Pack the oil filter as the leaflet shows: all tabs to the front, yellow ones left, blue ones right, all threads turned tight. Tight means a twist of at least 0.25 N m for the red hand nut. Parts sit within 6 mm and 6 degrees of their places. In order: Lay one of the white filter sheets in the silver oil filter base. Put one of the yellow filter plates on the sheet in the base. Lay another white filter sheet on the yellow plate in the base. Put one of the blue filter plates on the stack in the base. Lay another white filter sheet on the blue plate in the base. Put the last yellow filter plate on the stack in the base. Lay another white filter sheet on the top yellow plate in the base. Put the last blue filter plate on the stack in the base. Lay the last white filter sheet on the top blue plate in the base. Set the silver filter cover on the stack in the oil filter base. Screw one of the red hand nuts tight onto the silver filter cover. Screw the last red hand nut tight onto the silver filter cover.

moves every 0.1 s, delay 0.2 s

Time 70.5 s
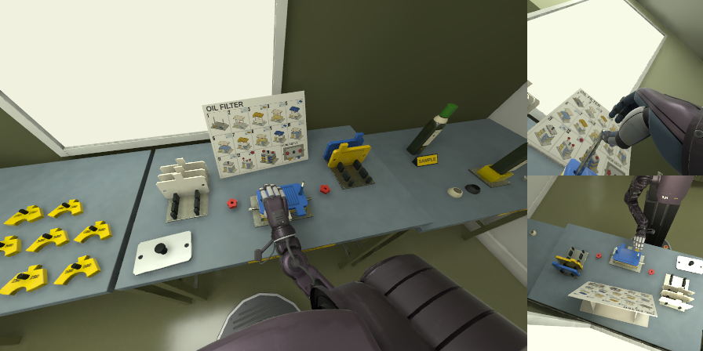C550 R497611324466541585490409540023t513522605i518557605m503557605r489557602l477559592e562624232 E480550

R445509509483496501500e468512542
R442512508480499499500e461509545
R442510510479500498500e459504554
R443507513478500497500e458497563
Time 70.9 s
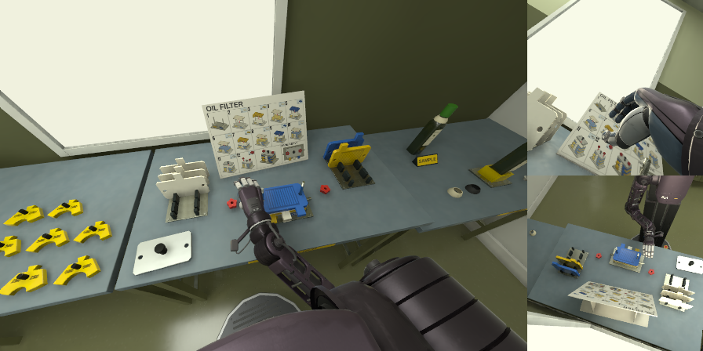C550 R476613327459556572490419557023t513522605i518557605m503557605r489557602l477559592e551629248 E480550

R445503516479499497500e454491560
R444499519478498497500e445487550
R445496521478498498500e440483539
R444493522479497499500e443475540
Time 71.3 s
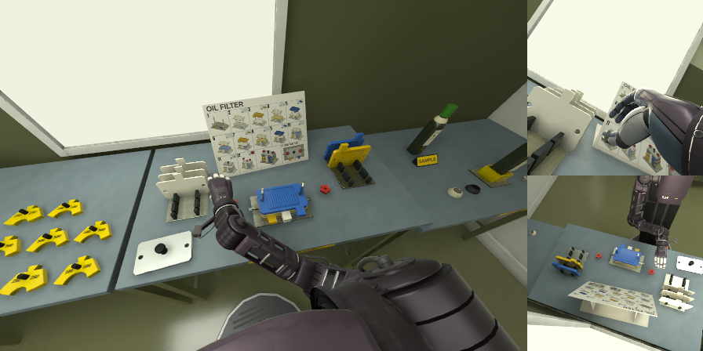C550 R455616333461575553487438578023t513522605i518557605m503557605r489557602l477559592e533626270 E480550

R445491523480496499500e453465549
R448490523481496499500e462457553
R459490520484497500500e472458546
R471492514488498500500e482466533
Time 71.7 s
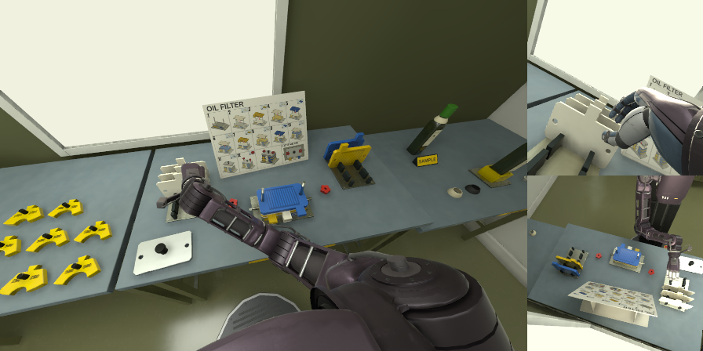C550 R434613341461588529482462591023t513522605i518557605m503557605r489557602l477559592e514614287 E480550

R484495509493499501500e492477521
R493497504e498487513
R498499501499500500500e501494507
hold
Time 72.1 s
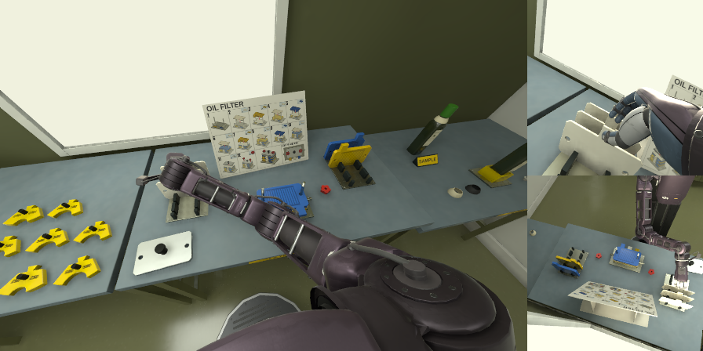C550 R426611345461590518480473594023t513522605i518557605m503557605r489557602l477559592e509604297 E480550

hold
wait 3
R500500498
hold
hold
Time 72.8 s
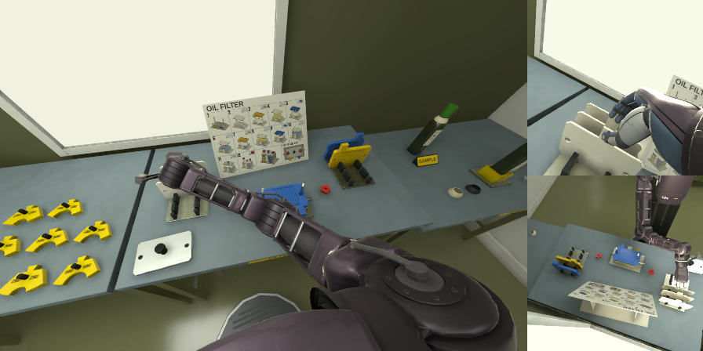C550 R425611345461590518480473594023t513522605i518557605m503557605r489557602l477559592e509603298 E480550

hold
R499506501497500500500t500501500i500499500m501499500r500497500l500497500e501496504
R499514502493501499500t500510498i499495499m501497499e502492508
R499526503490503498500t500503500i500497500m500497500e502489511
R498533503488504497500t501512497i500494499m500497499e500489510
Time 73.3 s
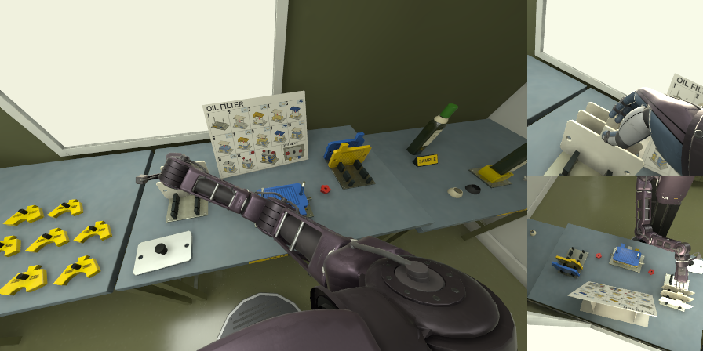C550 R425614345462591514480477595020t513523604i518556605m503556605r489555602l477557592e509602299 E480550

R499532502489503498500t500498500i500501500m500501500e500491508
R500524501492502498500i500501500m500500501e499495504
R500512499t499494502m500500501
hold
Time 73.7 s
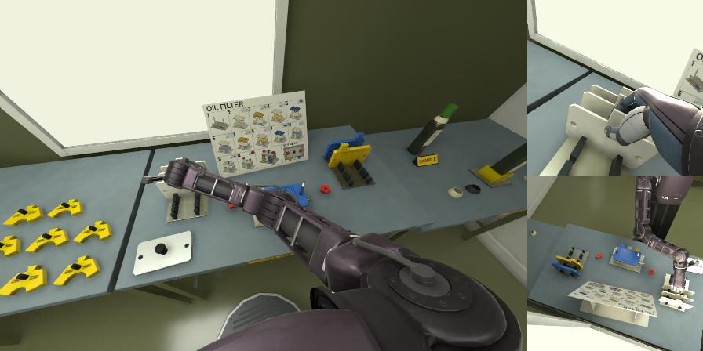C550 R425625346465593503484491598014t513528603i518553605m503555605r489555602l477556592e509599302 E480550

hold
R500499499
hold
Rt500507500i500496501m500494500r500495500l500495500
hold
Rt500507499i500495500m500494499r500495500l500495500
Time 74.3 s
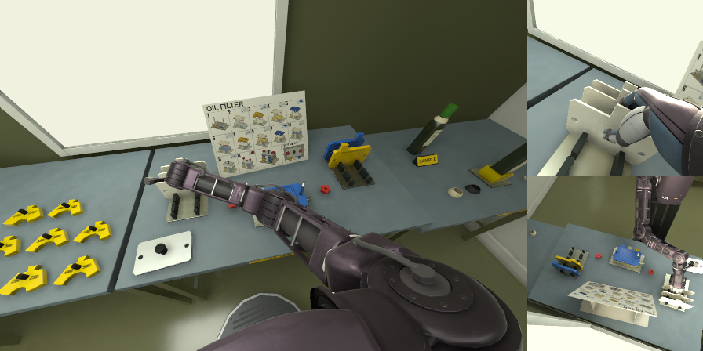C550 R425627346465594502484492598017t512524605i518554605m503554606r489554602l477556592e509599302 E480550

Rt500507499i500493499m500494499r500495500l500495500
R500500499t500506500i500493500m500494500r500495500l500495500
Rr500495500l500495500
Rt500502499i500498499m500499499r500493500l501494500
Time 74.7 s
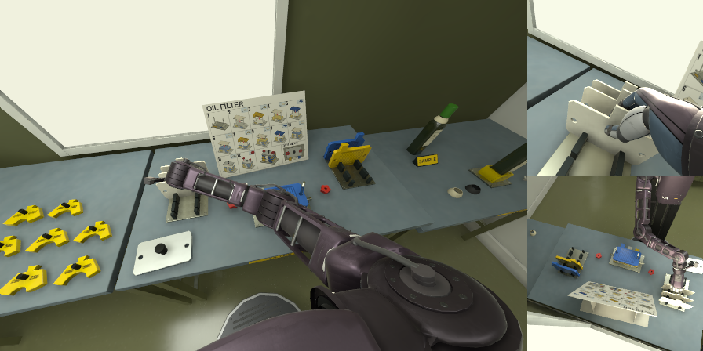C550 R425626346465594502484492598002t512532605i518548605m503547605r489548602l476550592e509599302 E480550

Rt502518492i499492496m500496497r500495500
Rt505533481i499485492m501492495r501495498
Rt507541471i498480488m501489494r502492497
R500497499t507539473r502492496l501497499
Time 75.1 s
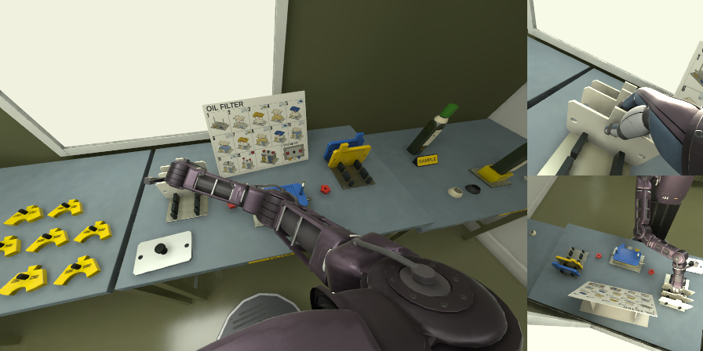C550 R425626346465594502484492598000t513533605i518545605m503545605r488544603l476545592e509599302 E480550

R500493499t507539473i502479489m500489494
R500484499r502491496e501493506
R501475499500500501500r502492496e502489509
R505472499502499503500t506539473e509491510
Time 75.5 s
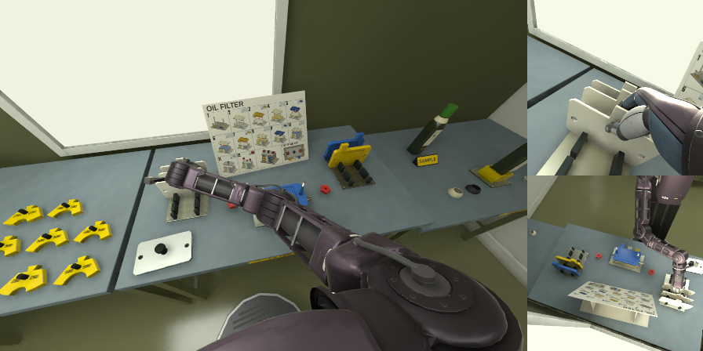C550 R425625346465594502483492598000t513534604i517544605m502545605r489544603l476545592e509598303 E480550

R513475498504497505500
R523481498508495507500
R532489497511492509500i499476487r501497498
R539495496514491510500
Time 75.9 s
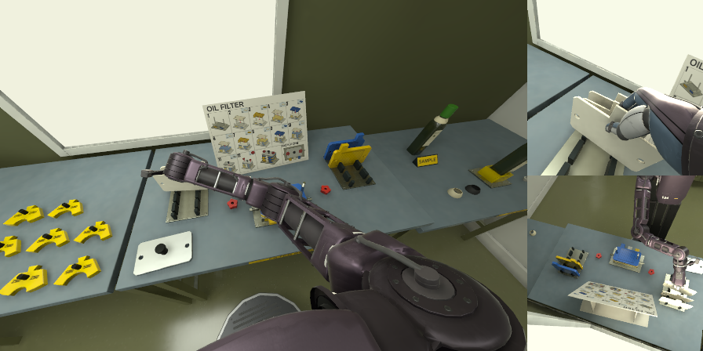C550 R428616346461592504481487597000t514535604i517546606m501543604r490541601l477542591e517597306 E480550

R543496493516492510500t503536474i499474485r500499499l500499500
R544495491518494509500
R544495490520495507500e559513485
R544495489521496506500t502536475e557510482
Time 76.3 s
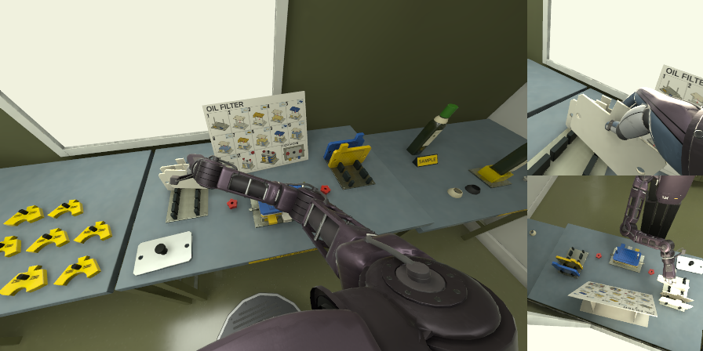C550 R443613344449584516474466590000t515536604i517547606m501543604r490540601l477542591e539605303 E480550

R544495488521498505500e554509478
R544494487521499505500
R543494487521500504500
R542494487521501504500
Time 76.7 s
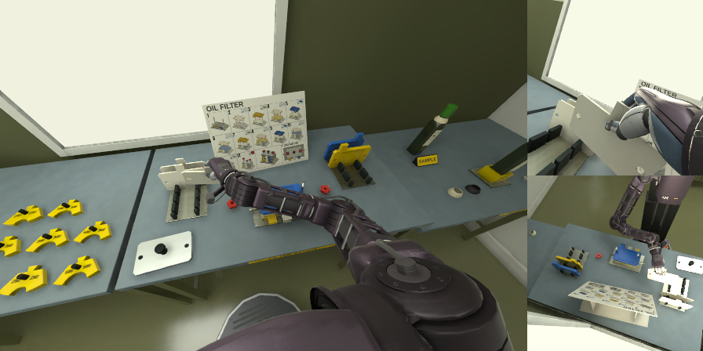C550 R460610341441572536474441576000t515536603i517547606m501543604r490541601l477541591e560608295 E480550

R541495487521502504500t501536475m503490494r500499500l500499500
R541496487522503503500e536505457
R541496487522503502500e531504455
R540496487522503502500e526504452
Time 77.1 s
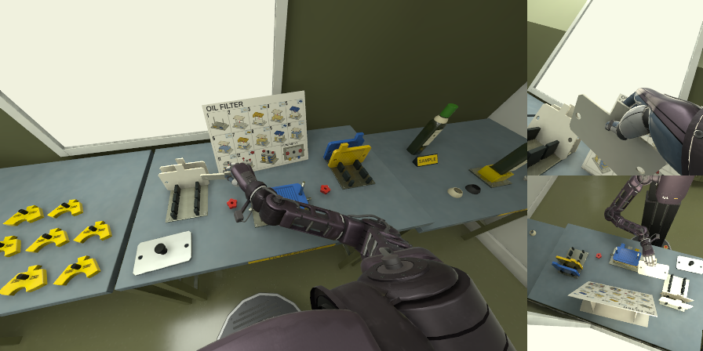C550 R477607337438556555478421557000t515536603i517547606m501543604r490541601l477541591e575611280 E480550

R540498487521504502500t500536476r501498499e522503452
R540500487521505502500e522496462
R539501487521505502500
R538502488521504502500
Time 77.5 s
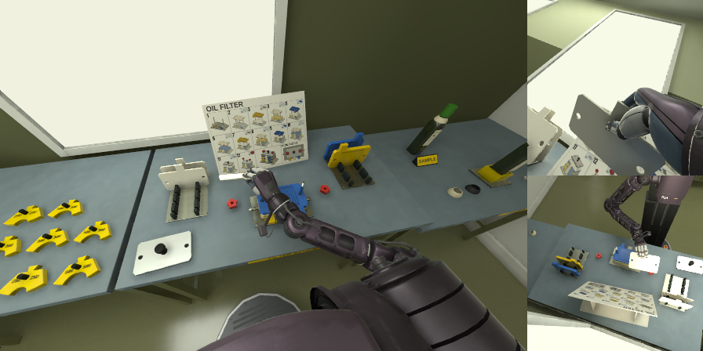C550 R492605332440537571482407533000t514536604i517547606m501543604r490541602l478540591e585611264 E480550

R537503487522504501500
R535506487521504501500
R533510487521504500500
R528512490517503500500t499536475r500498499
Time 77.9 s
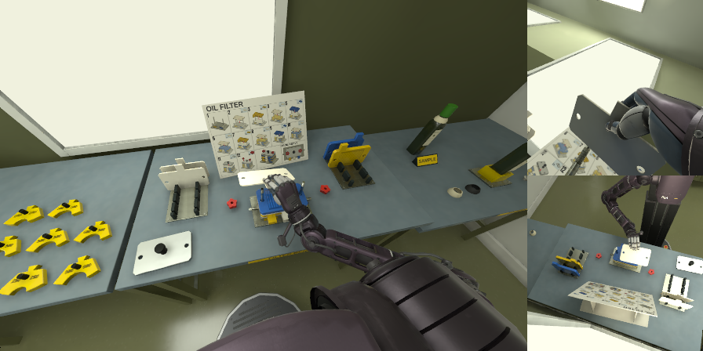C550 R507605327443514581484402506000t514536604i517547606m501543604r490541602l478540591e594603261 E480550

R520512493512502500500
R512509496508501500500
Re500499503
hold
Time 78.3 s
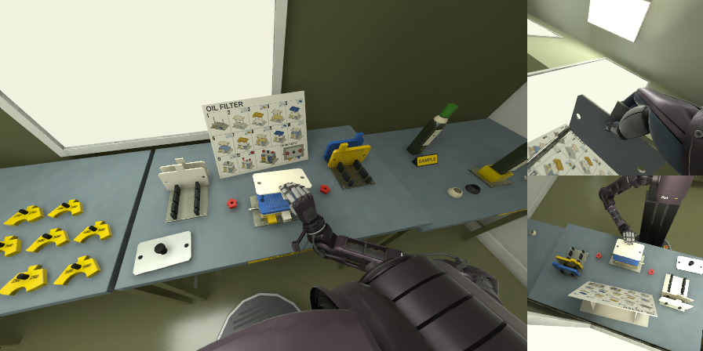C550 R517609323446498584483402487000t514536604i517547606m501543604r490541602l478540591e596601260 E480550

hold
hold
hold
hold
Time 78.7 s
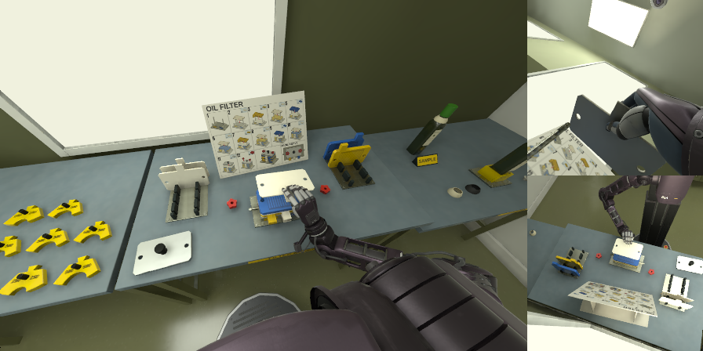C550 R518610323446496584483403485000t514536604i517547606m501543604r490541602l478540591e596601261 E480550

hold
R498500501t498536476m503489494
hold
Ri498473485
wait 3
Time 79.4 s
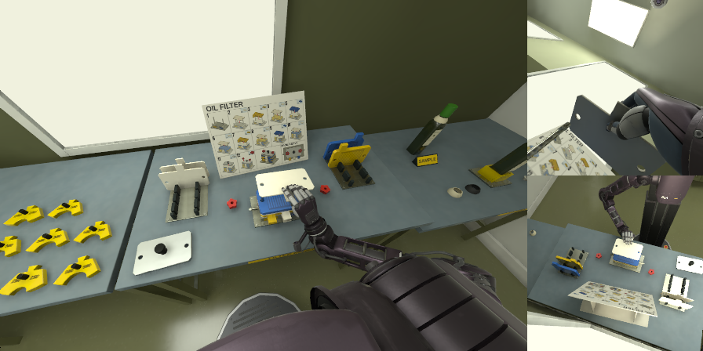C550 R518610323446496584483403485000t513536604i517547606m502543605r490541602l477540591e596601261 E480550

hold
hold
R499503500500500501500
R499506500
R499509500499499501500
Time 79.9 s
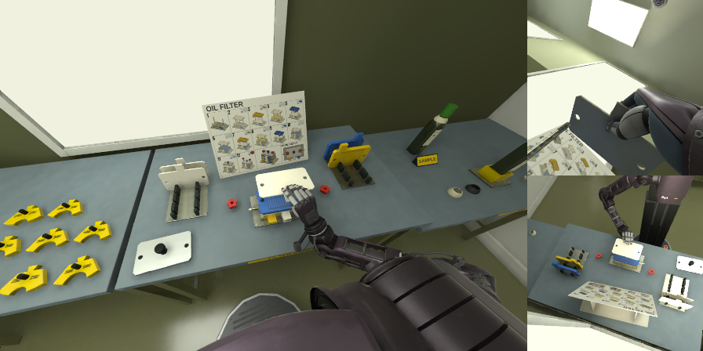C550 R518610323446496584483403485000t513535604i518546606m502543605r490542602l477540591e595601261 E480550

R499511500499499501500
R499511500499499501500
R499511501499500500500
R499509501498500500500t498536475r500498499
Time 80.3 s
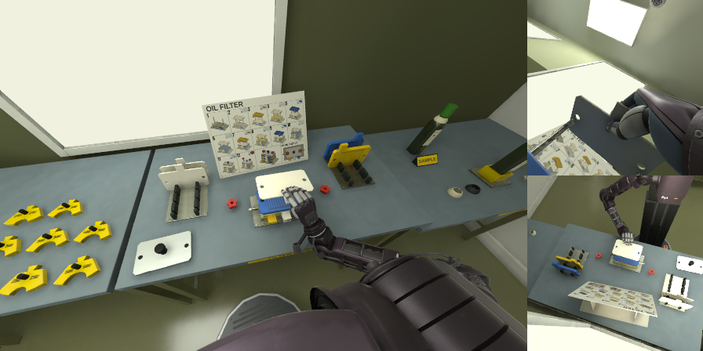C550 R518613323445496584485402485000t513535604i518546606m502543605r490542602l477540591e594603261 E480550

R499507501
R499504500498500500500
R499502500
hold
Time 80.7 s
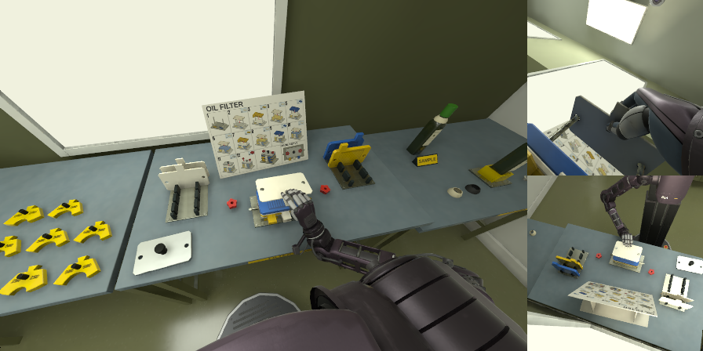C550 R518617324445497584486402487000t513535604i518546606m502544605r489542602l477541592e593604261 E480550

hold
R499504500497500499500
R499508500494500499500
R499514500490501499500
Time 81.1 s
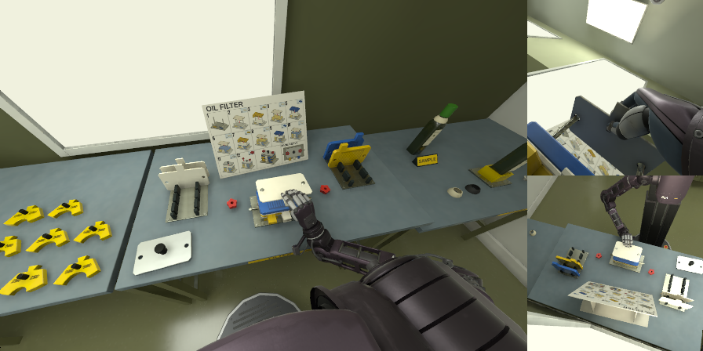C550 R518617324445499584485402489000t513535604i518546606m502544605r489542602l477541592e593604261 E480550

R499518500488501499500
R499516500489501498500
R499512501492500498500
R499506501496500499500
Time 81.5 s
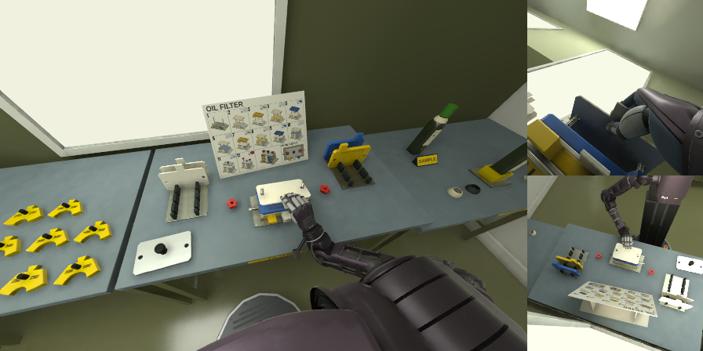C550 R518624324446511583484401503000t513535604i518546606m502544605r489542602l477541592e593604259 E480550

hold
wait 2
Rt498520491i499486494m502494497r500499500
Rt501500500i500499500m500499500r500499500
R499500499t500498500i500502500m500502500r500502500l500502500
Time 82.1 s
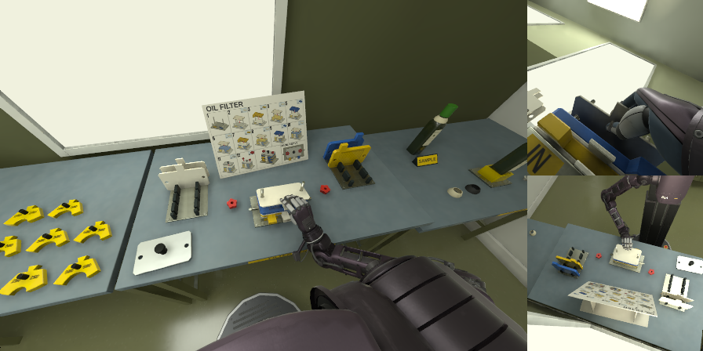C550 R518625324446515583483402507000t513535604i518546606m502544605r489542602l477541592e593604259 E480550

Rt499497500i500504500m499504500r500505500l500504500
Rt498492499i500510499m499510500r500513501l499513501
Rt499491499m501509500r500510500l499511500
Rt499493500i500504499m501506500
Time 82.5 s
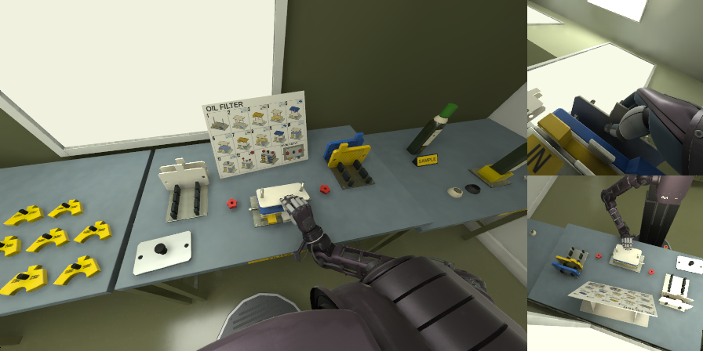C550 R518626324446515583483402507003t513532604i518549606m502546605r489545602l477543591e593604259 E480550

Rt500498500m502502500l500505500
Ri500498500
hold
R500501499l500501500
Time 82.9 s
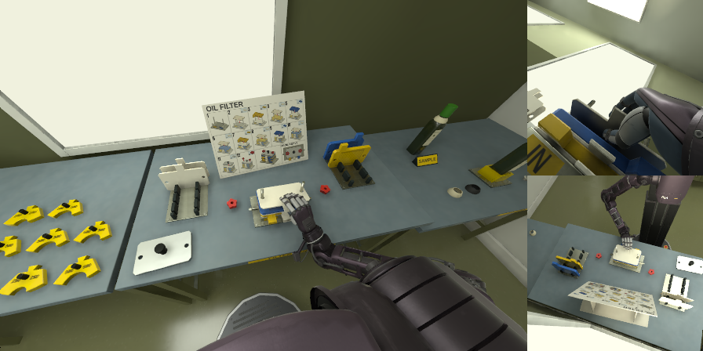C550 R518626324446515583483402507018t513524604i518555605m503554605r489553602l477554592e593604259 E480550

R500502497
R500504493
R501507488
R503509482
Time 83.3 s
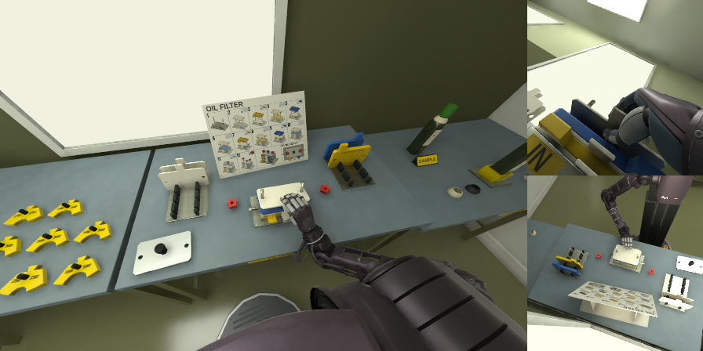C550 R518626323446515583483402507016t513525604i518554605m503554605r489553602l477555592e593604258 E480550

R504509476
R505504477499502499500
R507495485498504497500
R510482500497508495500
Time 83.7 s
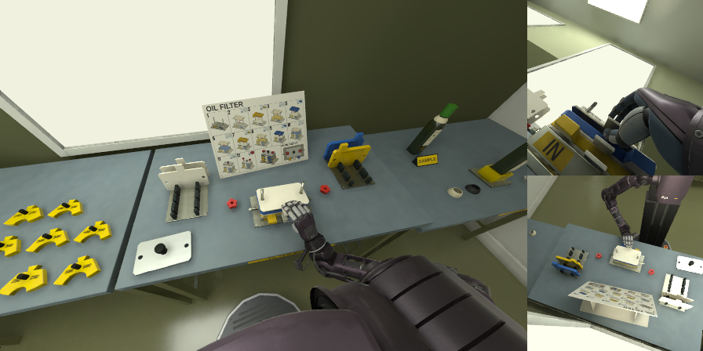C550 R520629316446515583483402507016t513525604i518554605m503554605r489553602l477555592e594604254 E480550

R513470516495512493500
R514462529493515492500
R515459536492516491500e516476504
R516460539491516490500
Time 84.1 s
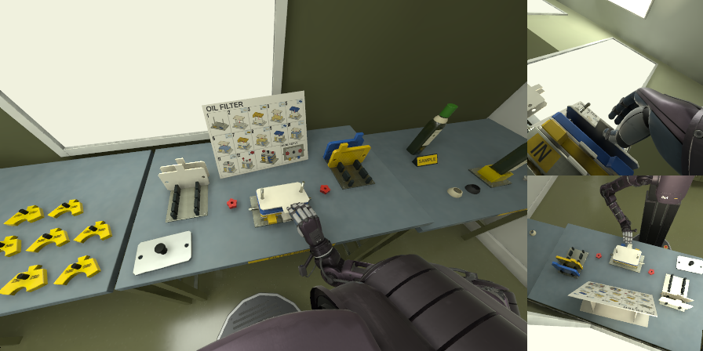C550 R525622317458523588477404514016t513525604i518554605m503554605r489553602l477555592e600596254 E480550

R516462539491515490500
R517465538491514490500
R519469538490514491500e509470527
R521472539489514491500e508464533
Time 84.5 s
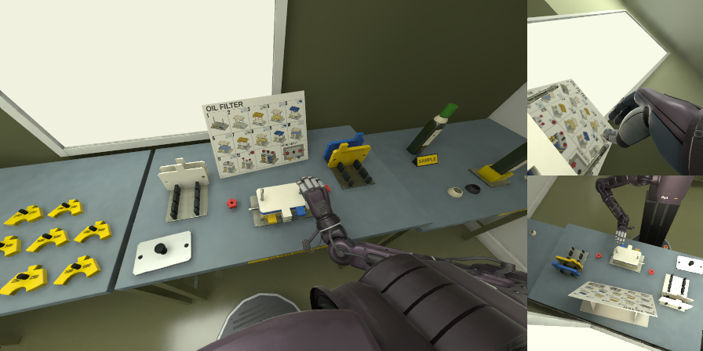C550 R532607332480538590470410531016t513525604i518554605m503554605r489553602l477555592e605587258 E480550

R523475541488514490500
R525478542487513490500
R528481542486513491500
R531487542485512492500
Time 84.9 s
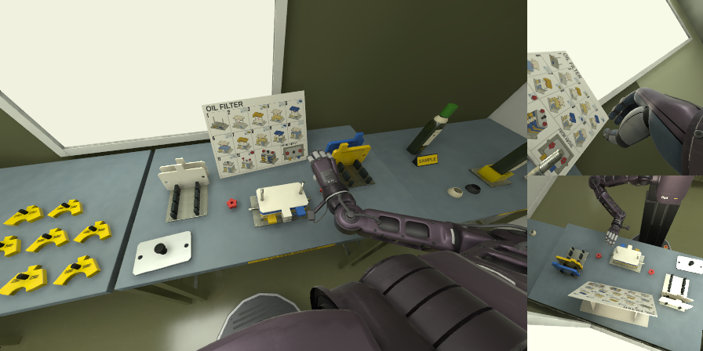C550 R541597347501553585466420550016t513525604i518554605m503554605r489553602l477555592e608572271 E480550

R534492541484511492500
R536497541482510493500e498485509
R538503539481509494500e497509504
R539511537481508496500e495522505
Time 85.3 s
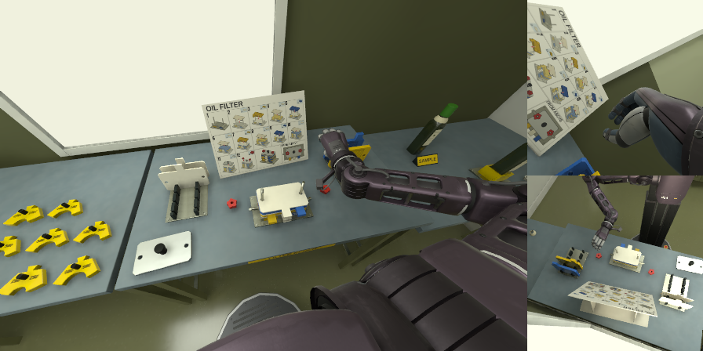C550 R554594362519568571466437570016t513525604i518554605m503554605r489553602l477555592e607558278 E480550

R541517536481507498500e493522508
R542522533480505500500e490520513
R544525531480504502500
R543526527481503504500
